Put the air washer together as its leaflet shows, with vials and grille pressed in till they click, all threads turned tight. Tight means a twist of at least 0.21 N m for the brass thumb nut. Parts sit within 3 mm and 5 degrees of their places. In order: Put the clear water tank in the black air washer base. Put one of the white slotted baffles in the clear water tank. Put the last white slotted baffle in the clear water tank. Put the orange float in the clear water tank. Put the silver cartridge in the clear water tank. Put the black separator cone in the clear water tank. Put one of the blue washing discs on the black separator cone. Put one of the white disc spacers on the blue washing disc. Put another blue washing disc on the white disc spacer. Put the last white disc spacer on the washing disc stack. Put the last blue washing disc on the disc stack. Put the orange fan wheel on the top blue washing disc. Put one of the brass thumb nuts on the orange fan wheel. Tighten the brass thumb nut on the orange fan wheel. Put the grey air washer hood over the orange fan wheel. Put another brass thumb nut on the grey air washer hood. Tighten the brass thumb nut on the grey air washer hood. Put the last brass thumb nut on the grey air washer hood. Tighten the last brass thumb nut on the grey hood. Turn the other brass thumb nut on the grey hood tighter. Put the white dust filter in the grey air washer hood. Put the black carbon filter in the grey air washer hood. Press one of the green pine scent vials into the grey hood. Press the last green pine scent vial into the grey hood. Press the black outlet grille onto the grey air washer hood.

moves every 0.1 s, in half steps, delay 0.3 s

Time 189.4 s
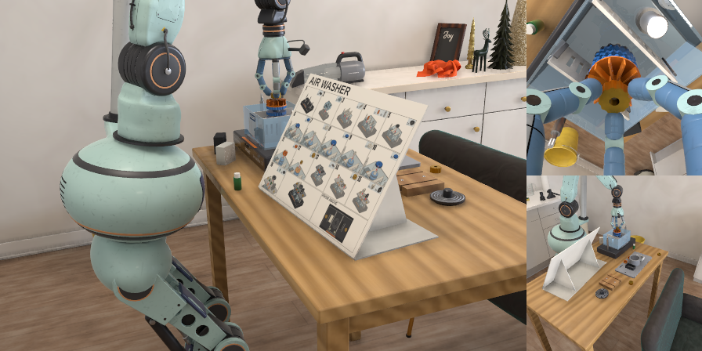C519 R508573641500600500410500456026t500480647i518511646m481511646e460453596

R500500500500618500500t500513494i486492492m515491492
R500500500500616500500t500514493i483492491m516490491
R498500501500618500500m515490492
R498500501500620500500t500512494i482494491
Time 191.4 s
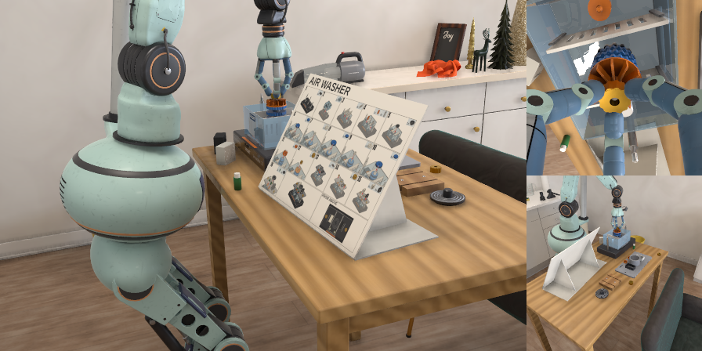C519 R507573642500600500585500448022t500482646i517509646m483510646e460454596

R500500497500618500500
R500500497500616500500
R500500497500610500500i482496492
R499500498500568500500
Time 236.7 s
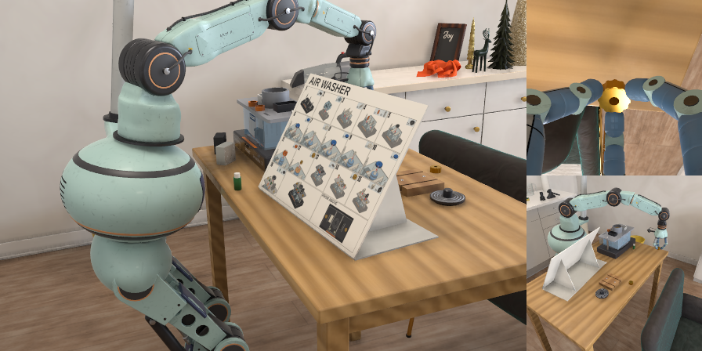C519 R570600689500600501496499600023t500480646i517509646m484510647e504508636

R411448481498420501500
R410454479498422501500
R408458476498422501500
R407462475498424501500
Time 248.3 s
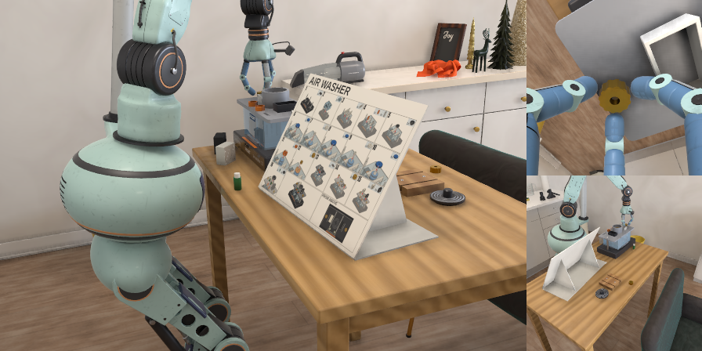C519 R498578671500600500436500423030t500477646i520512646m480512646e465459613

R500500500501602502500t500499500i499500500m500499500
R500500500501614502500t500504498i494497497m506496497
R500500500500614500500t500510495i487494493m512493493
R500500500500618500500t500514494i484491491m516490491
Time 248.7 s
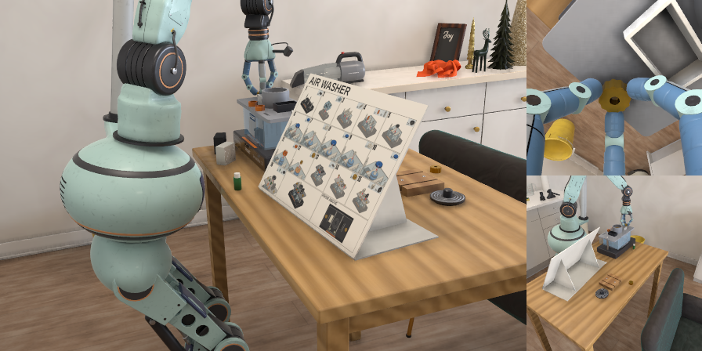C519 R498578671500600500414500448024t500480647i518510647m483510647e465459613

R500500500500618500500
R500500500500618500500i485492492
R500498500500618500500
R500498500501616502500t500512495
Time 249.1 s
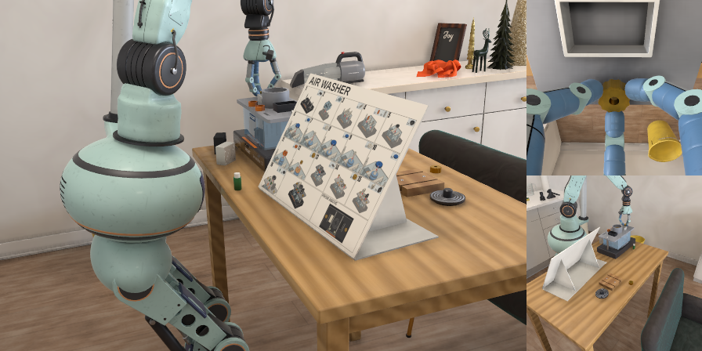C519 R498578671500600500405500531022t500481646i517509646m484510646e465459613

R500500500501618502500
R500500500500618500500
R498498501500616500500
R498498501501616502500
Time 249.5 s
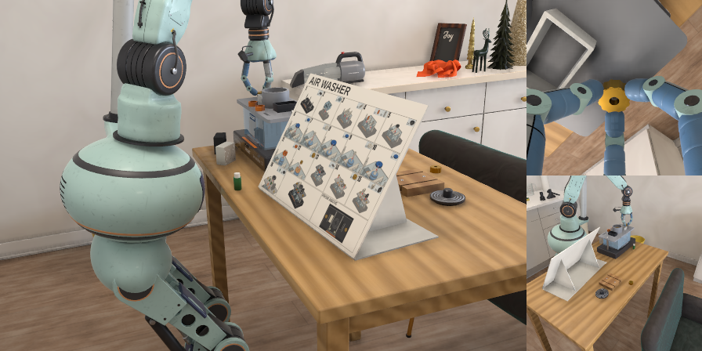C519 R498578671500600500463500593022t500481646i517509646m484510646e465459613

R500500500501618502500
R500500500500620500500
R498500501500618500500
R498500501500618500500
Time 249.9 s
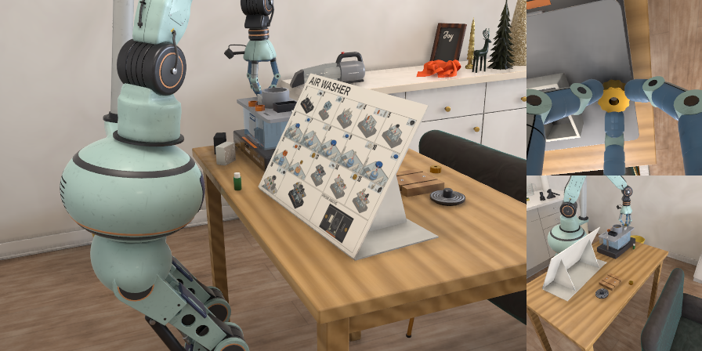C519 R498578671500600500547500588022t500481646i516509646m484510646e465459613

R500500500500616500500
R500500500502616499500
R500500500502618499500
R500500500500618500500m515489491
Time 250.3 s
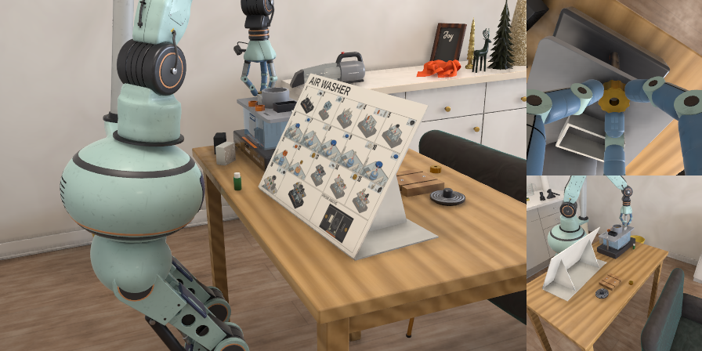C519 R498578671500600500598500519022t500481646i516510646m484510646e465460613

R501500502501618502500
R498500501502618499500
R498498501500616500500
R500500500500618500500
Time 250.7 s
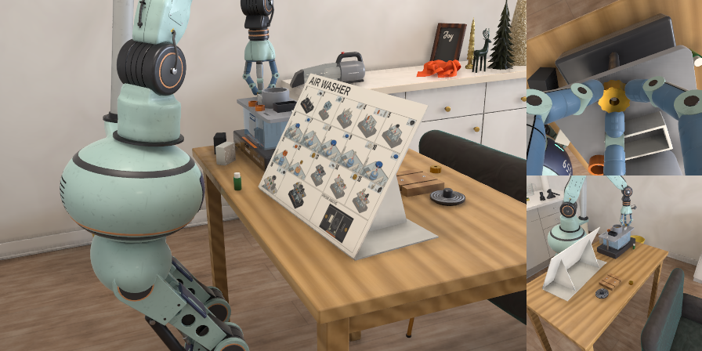C519 R498578671500600500577500437022t500481646i517509646m484510646e465460613

R500500500500608500500
R500498500500568500500
hold
R500500500500504500500
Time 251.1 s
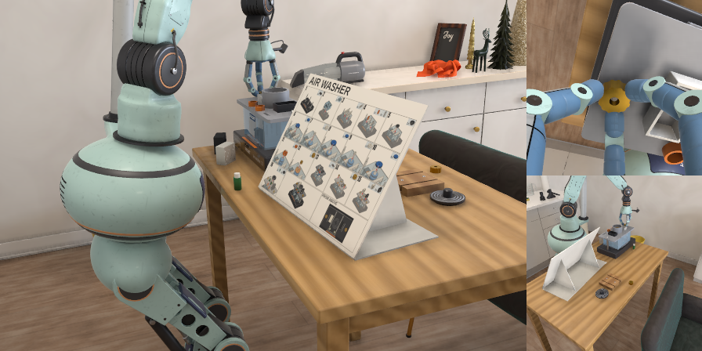C519 R498578671500600500500500400022t500481646i516510646m484509646e465460613

hold
Rt500509496i489494495m511492494
R501500502500496500500t500503499i496498499m504497499
R500498500500490500500t500499500i501501500m499501500
R500498500500476500500t500497500i503501500m498501500
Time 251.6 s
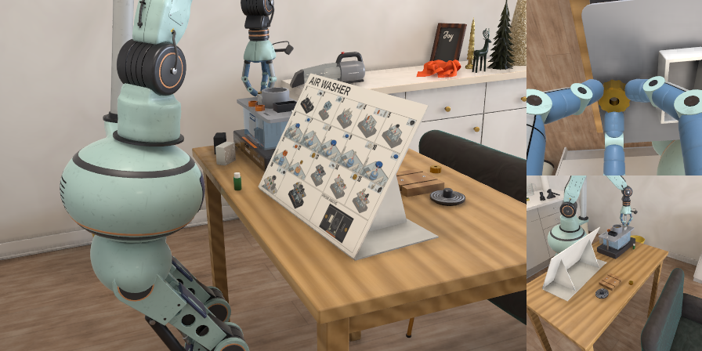C519 R498578671500600500470500405022t500481646i517510646m484509646e465460613

R500496500500456500500t500496500i504501500m497502500
R500496500500424500500
R500496500499398498500i501500500m499501500
R500498500499388498500t500499500i500501500m498501500
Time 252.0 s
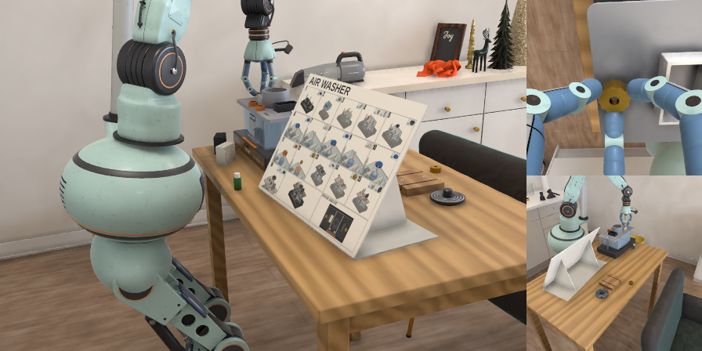C519 R498578671500600500484500401027t500479646i519511646m482510647e465459612

R500498500500384500500t500499500i501501500
R500500500500382500500
R500500500500382500500
R500500500500382500500
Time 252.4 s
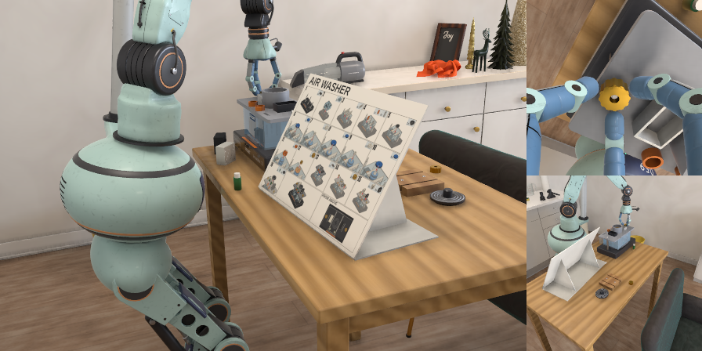C519 R498577671500600500555500417031t500476646i520512646m480512647e465459612

R500500500500384500500
R500500500500382500500
R500500500499382498500
R500500500499384498500
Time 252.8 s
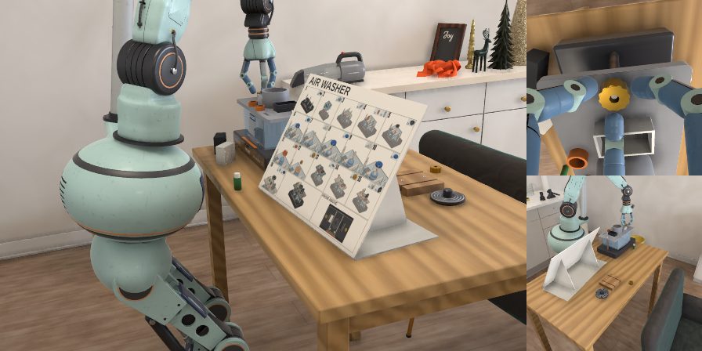C519 R498577671500600500598500479033t500475647i521512646m479512647e465459612

R500500500498384501500
R500500500498384501500
R500502500500382500500
R500500500500384500500
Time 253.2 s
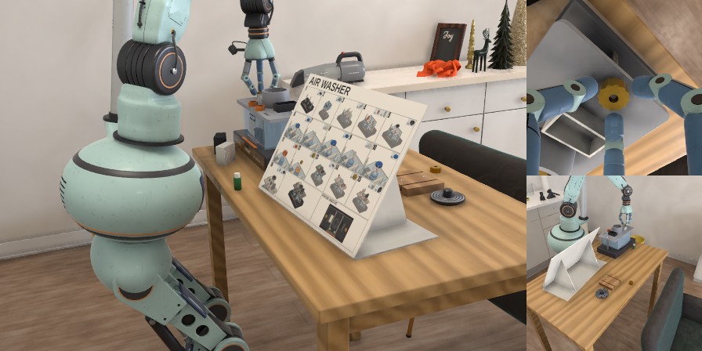C519 R498577671501600500579499562033t500475647i521512646m479512647e464459612

R500500500499384498500
R500500500499382498500
R500500500500384500500
R500500500500382500500
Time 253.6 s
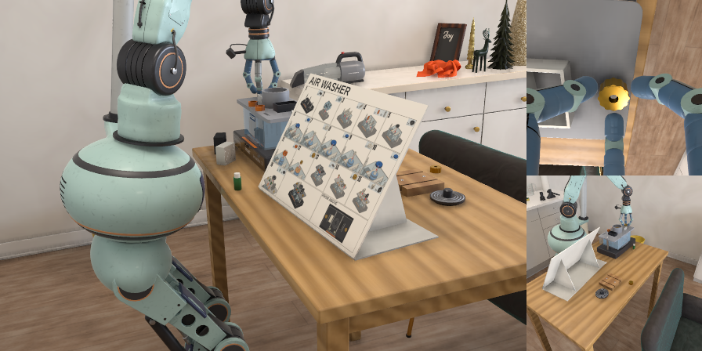C519 R498577671500600500492500600033t500475647i521512646m479512647e465459612

R500500500500384500500
R500500500500384500500
R500500500500382500500
R500502500499382498500
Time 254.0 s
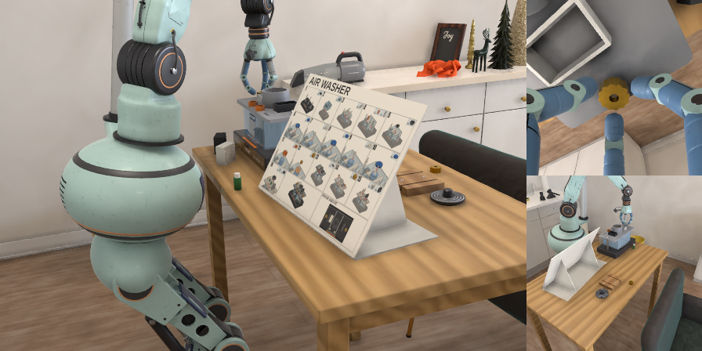C519 R498577671500600500425500566033t500475647i521512646m479512647e465459612

R500504500499384498500
R500504500500384500500
R500504500500392500500
R500502500500432500500
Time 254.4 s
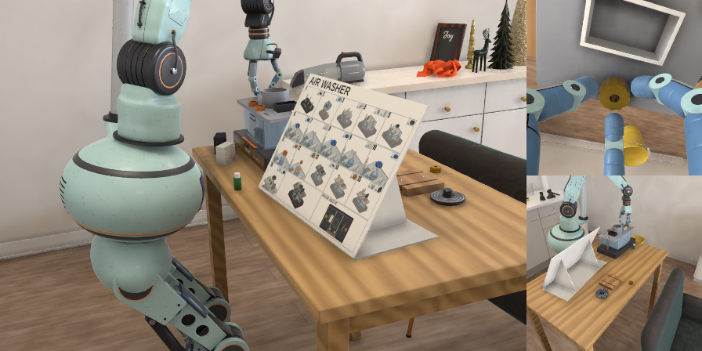C519 R498577671500600500404500473033t500475647i521512646m479512647e465459613

R500502500500476500500
hold
hold
R500500500500504500500t500505500i497498501m505497500
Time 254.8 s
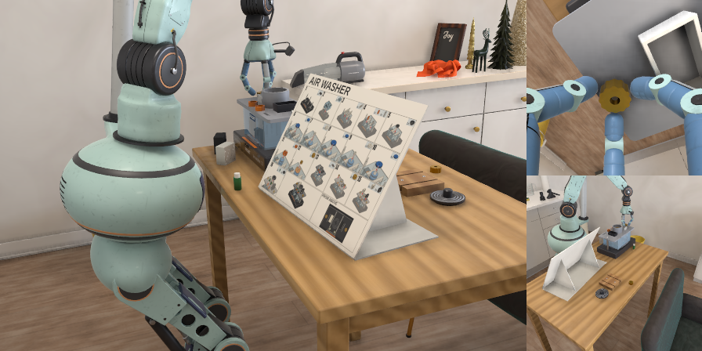C519 R498578671500600500437500423033t500475647i521512646m479512647e465460613

R500500500500510500500
R500500500502524499500t500505500i496498500m505497500
R500500500502544499500t500505500i495497500m505497500
R500500500501576502500t500502499i497498498m503498498
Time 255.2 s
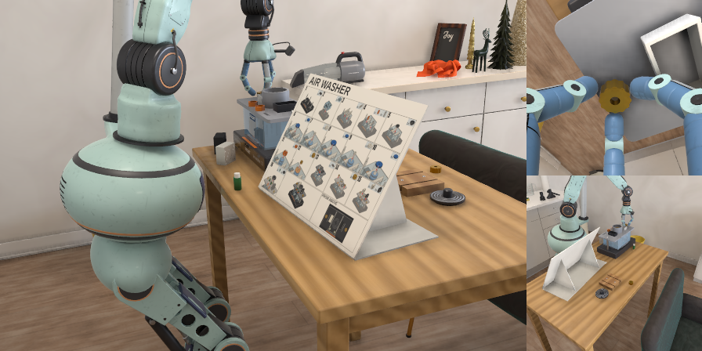C519 R498578671500600500437500422031t500476647i520512646m479512647e465460613

R500500500501602502500t500507497i490495495m509494495
R500500500500614500500t500511494i484492491m515491491
R500500500500616500500t500513494i483492491m516489491
R500500500500618500500
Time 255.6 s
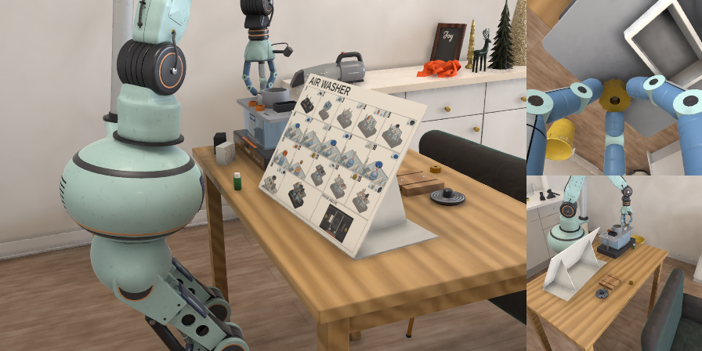C519 R498578671500600500414500448024t500480647i518510647m483510648e465459613

R500500500500616500500
R500498500501618502500
R500498500501618502500
R500500500500618500500
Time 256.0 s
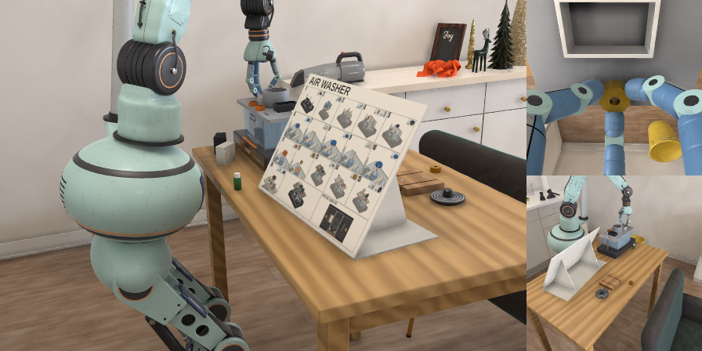C519 R498578671500600500405500531022t500481646i517509646m484509646e465460613

R498500501500618500500
R498498501501618502500
R500498500501616502500
R500500500500620500500
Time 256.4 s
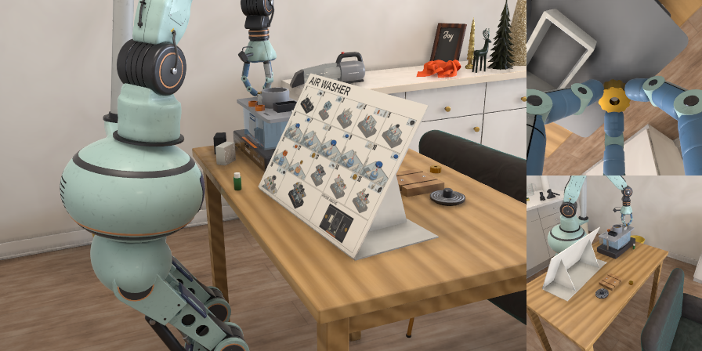C519 R498578671500600500474500597022t500481646i517509646m484509646e465460613

R498500501500618500500
R498498501501618502500
R500500500501616502500
R500500500500618500500
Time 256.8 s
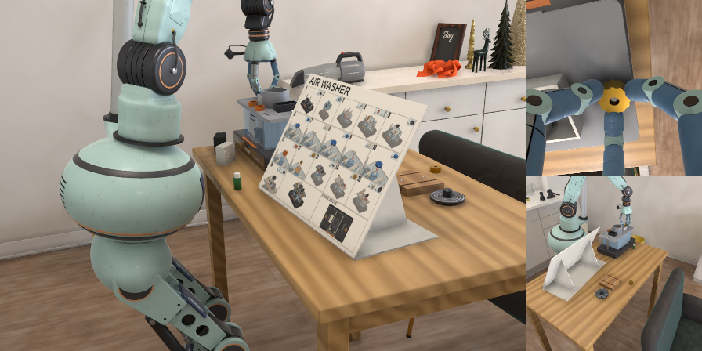C519 R498578671500600500548500588022t500481646i517509646m484509646e465460613

R498498501500618500500
R500500500502616499500
R500500500502618499500
R498498501500618500500
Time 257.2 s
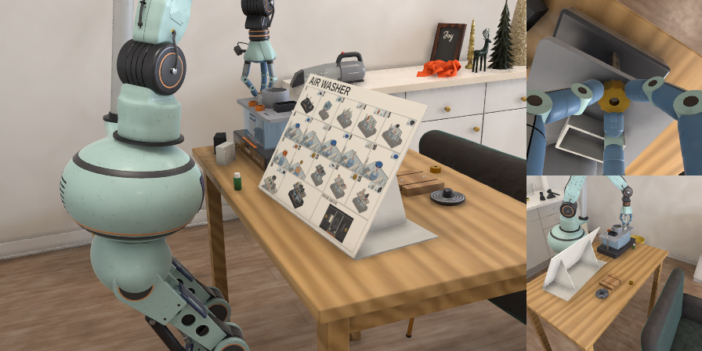C519 R498578671500600500598500518022t500481646i516510646m483509647e465460613

R501500502501620502500
R500500500500616500500
R500498500500616500500
R500500500500618500500
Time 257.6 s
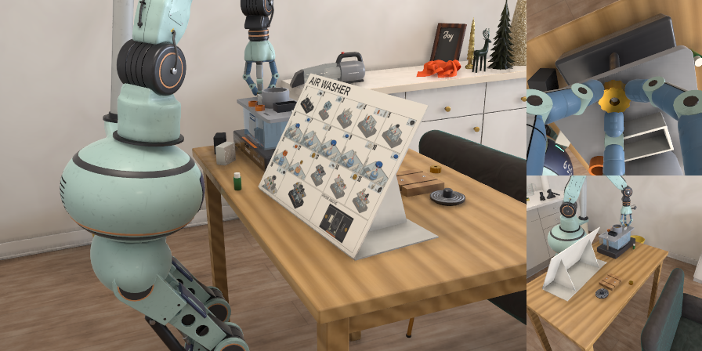C519 R498578671500600500577500436022t500481646i516510646m484509647e465460613

R500500500500610500500
R500500500500568500500
R500500500500526500500
Rt500512494i485492493m517490491
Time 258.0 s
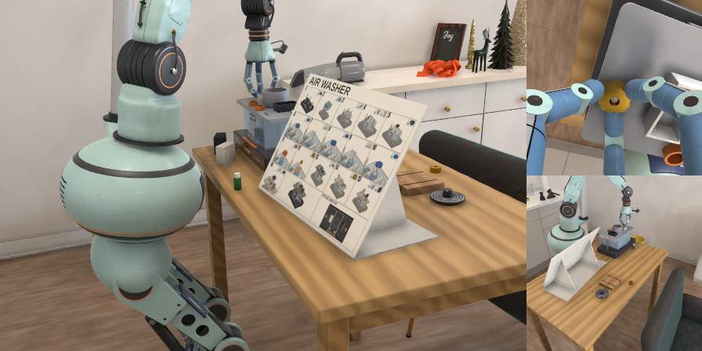C519 R498579671500600500501500400021t500481646i516510646m484509647e465460613

hold
Rt500509496i489494495m513492494
R500498500500496500500t500503499i496498498m504497498
R500498500500488500500t500499500i501500500m499500500
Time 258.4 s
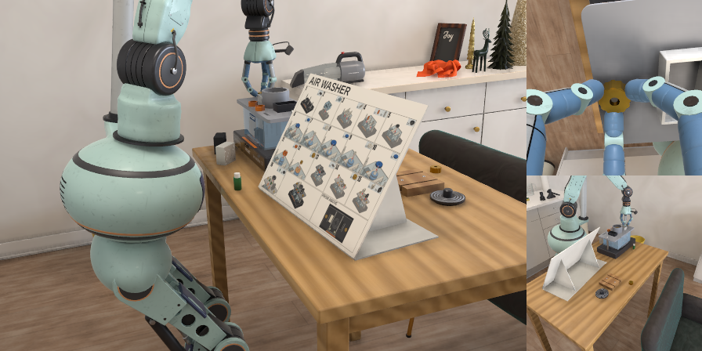C519 R498579671500600500470500405022t500481646i517510646m484509647e465460613

R500498500500474500500t500497500i503501500m497502500
R500496500500456500500t500496500i504502500m497502500
R500496500502426499500
R500496500502398499500t500498500m497502500
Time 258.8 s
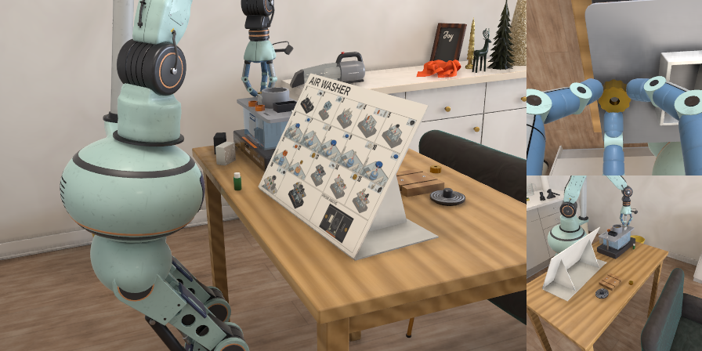C519 R498578671500600500476500403025t500480647i518511647m482509647e465460613

R500498500499386498500t500499500
R500498500499384498500t500499500
R500500500500382500500t500499500
R500500500500384500500
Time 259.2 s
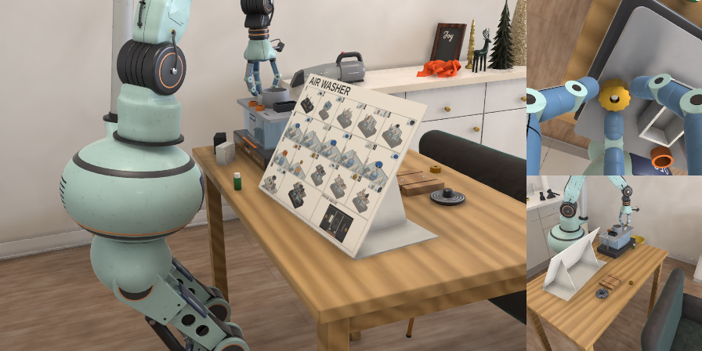C519 R498577671500600501536501407032t500476646i521512647m479512647e465459612

R500500500500382500500
R500500500499382498500
R500500500499382498500
R500500500498384501500
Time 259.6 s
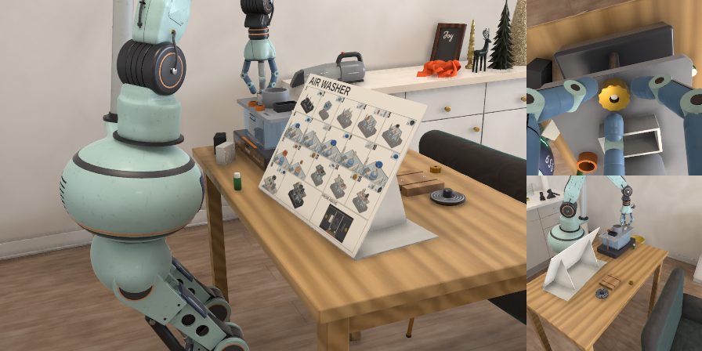C519 R498577671500600501595500468034t500475646i521512647m478512647e465459612

R500500500498380501500
R500502500500382500500
R500500500500382500500
R500500500499384498500
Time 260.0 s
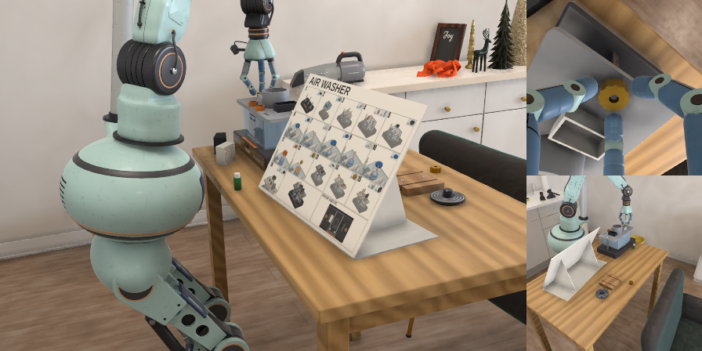C519 R498577671500600500579500561034t500475646i521512647m478512647e465459612

R500500500499382498500
R500500500500382500500
R500500500500382500500
R500500500500384500500
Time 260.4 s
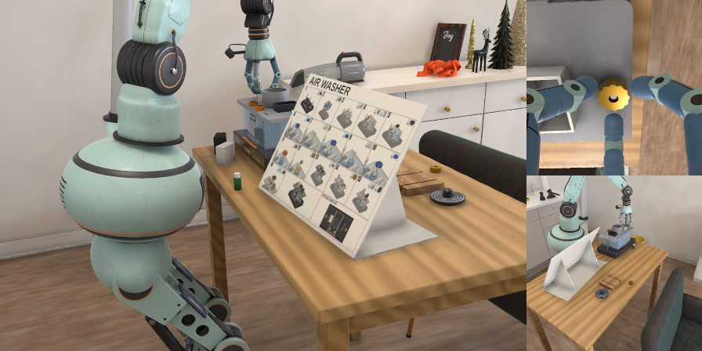C519 R498578671500600500514500599034t500475646i521512647m478512647e465459612

R500500500499382498500
R500500500499382498500
R500500500500380500500
R500500500500384500500
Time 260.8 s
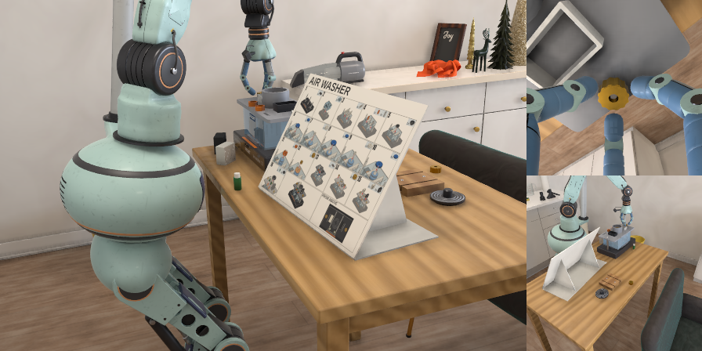C519 R498577671500600500433500574034t500475646i521512647m478512647e465459612

R500502500500382500500
R500504500499384498500
R500504500499382498500
R500504500500390500500
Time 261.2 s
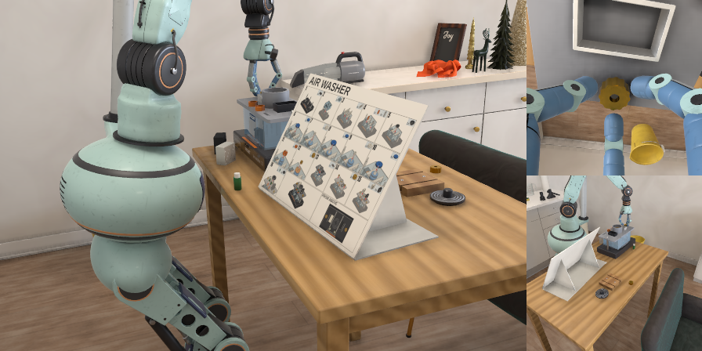C519 R498578671500600500400500496034t500475646i521512647m478512647e465459612

R500502500500432500500
R502502499500474500500
Ri503500501
hold
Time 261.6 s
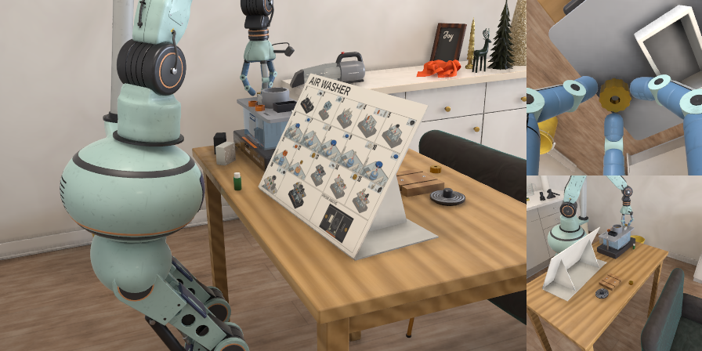C519 R498578671500600500434500425033t500475646i520512646m478512647e465460613

Rt500505500i498498501m505497500
R500500500500504500500
R500502500500510500500t500505500i496498500m505497499
R500500500502526499500t500505500i495497500m506497500
R500500500503544500500t500501500i498499499m502499499
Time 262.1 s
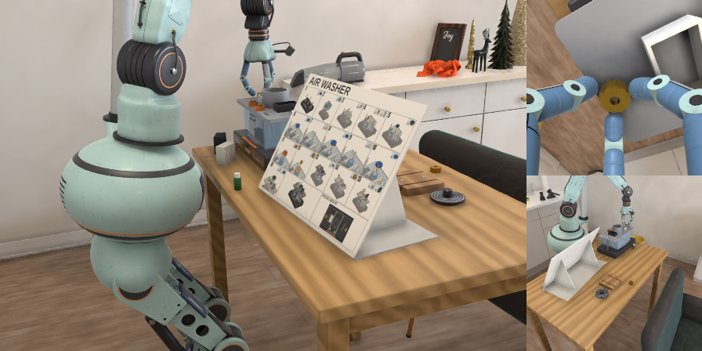C519 R498578671500600500438500421031t500476646i519512646m479512647e465460613

R500500500501574502500t500505497i492496496m508495496
R500502500500602500500t500510495i485493492m513491492
R500500500500616500500t500513493i482491490m516489490
R500500500500618500500t500512494i483492491
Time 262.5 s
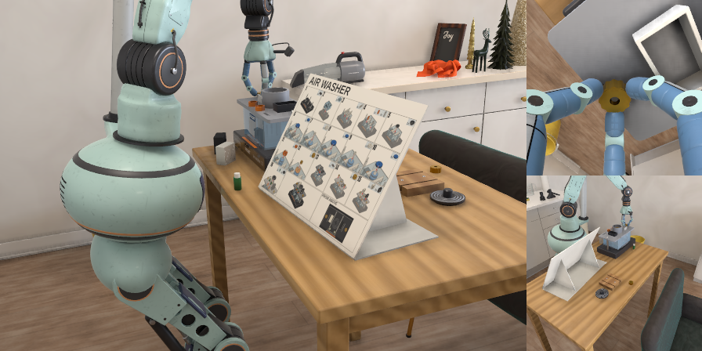C519 R498578671500600500425501434024t500480647i518510648m483510648e465459613

R500500500501618502500m515490491
R500498500501618502500
R500498500500618500500
R498500501500616500500
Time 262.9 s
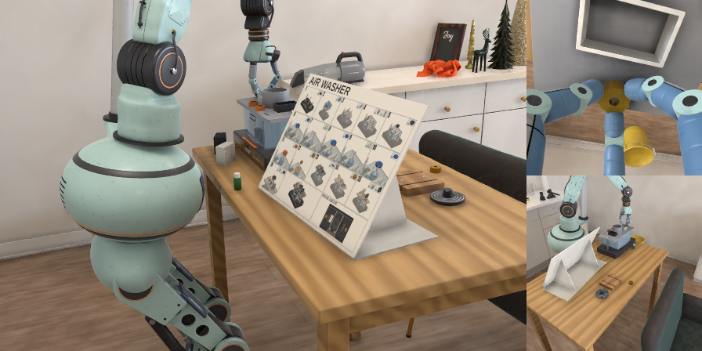C519 R498579671500600500400500509021t500481646i517509646m484509646e465460613

R500500500500618500500
R500498500501618502500
R500498500501616502500
R500500500500616500500
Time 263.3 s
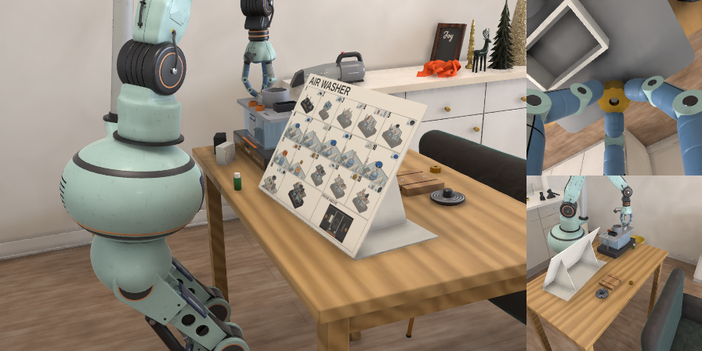C519 R498579671500600500453500588021t500481646i516509646m484509646e465460613

R500500500500618500500
R500498500500620500500
R500498500501618502500
R500500500501616502500
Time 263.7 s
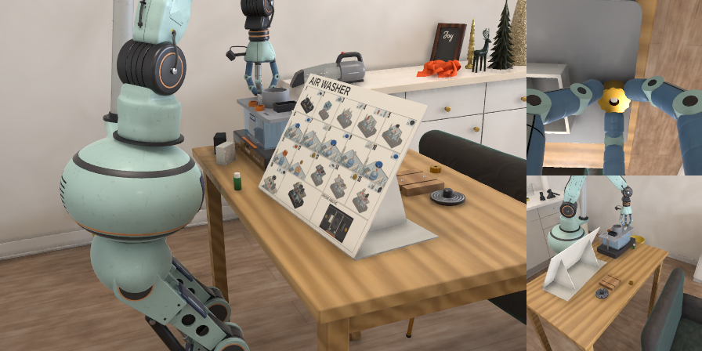C519 R498579671500600500527500596021t500481646i517509646m484509646e465460613

R500500500500618500500
R498498501500618500500i483493492m515489492
R498498501500616500500
R500500500500616500500
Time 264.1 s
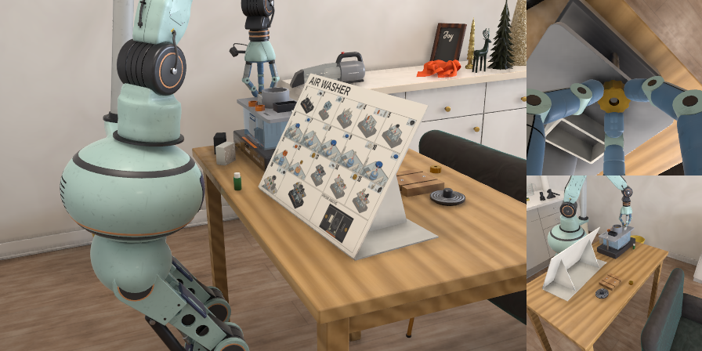C519 R498579671500600500591500540021t500481646i517509646m484509646e465460613

R500500500502618499500
R500500500502616499500
R500500500500618500500
R500500500501618502500
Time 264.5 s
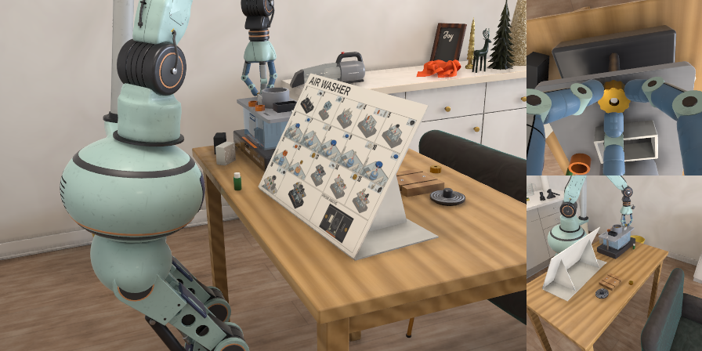C519 R498579671500600500584500445021t500481646i516509646m483509646e465460613

R498500501501618502500
R498500501500610500500
R498500501500568500500
R498500501500524500500
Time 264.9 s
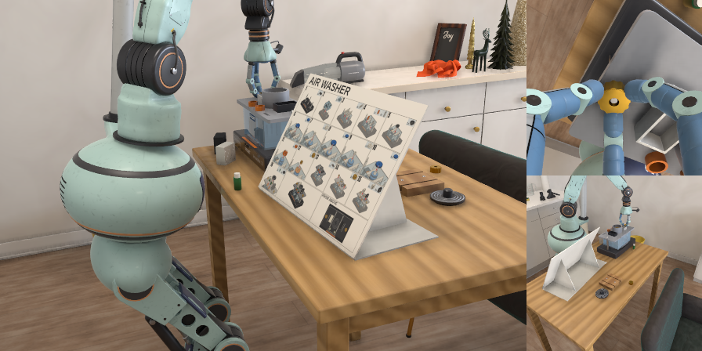C519 R498579671500600500522500403021t500481646i516510646m483509646e465460613

R500500500500504500500
hold
Rt500509496i488494494m512492493
Rt500503499i496498498m504497498
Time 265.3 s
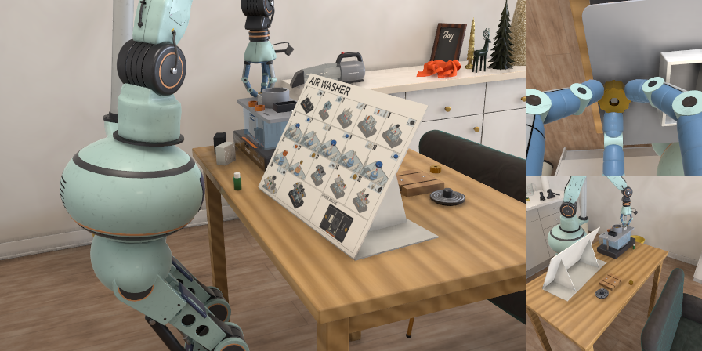C519 R498579671500600500470500405021t500481646i516510646m483509646e465460613

R498498501t500499500i501501500m499501500
Rt500497500i503502500m497502500
Rt500495500i504502500m496502500
R500500500t500492500i506504500m494504500
Rt500495500i505503500
Rm497502500
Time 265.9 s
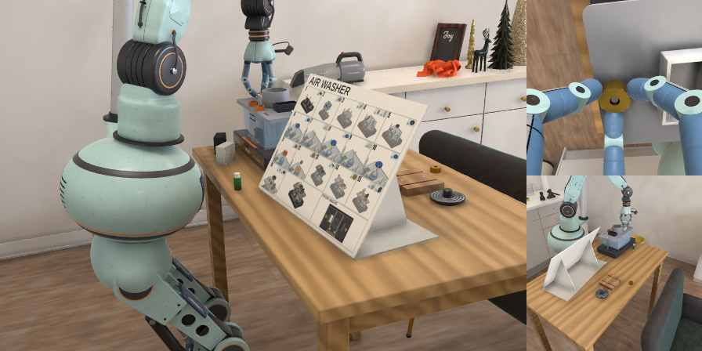C519 R498579671500600500470500405026t500479646i518511647m482510647e465460613

R500500500i503501500
R500490500
R502474499500498500500t500500501i503501501
R506450495500486500500i501501501
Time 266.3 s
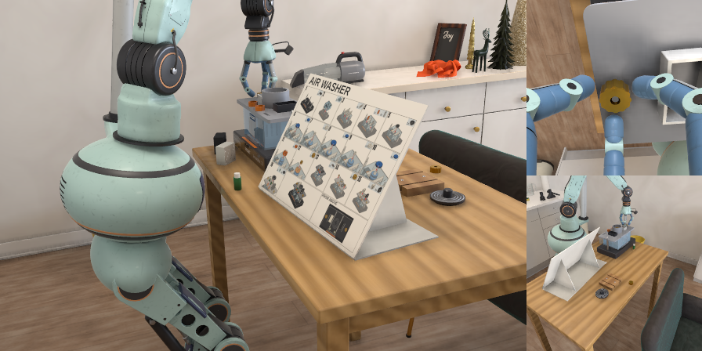C519 R498579671500600500470500405037t500473646i522513646m476513647e465460613

R517436492500472500500
R549454479500458500500i499500500
R580490463500450500500
R595514457500450500500
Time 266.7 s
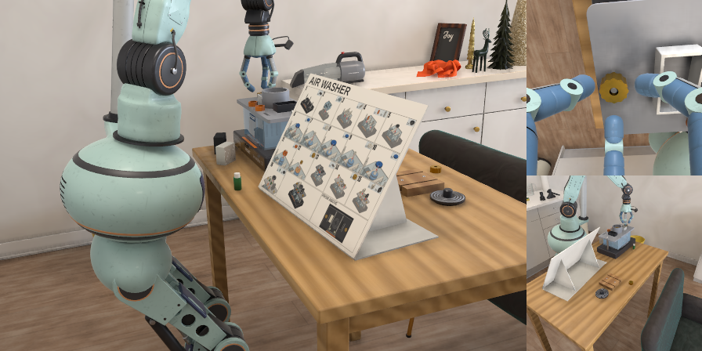C519 R499571671500600500478500403040t500473647i525514647m476514647e463457608

R597524456499452498500
R589528456499454498500
R591530455499454498500
R590530451499456498500
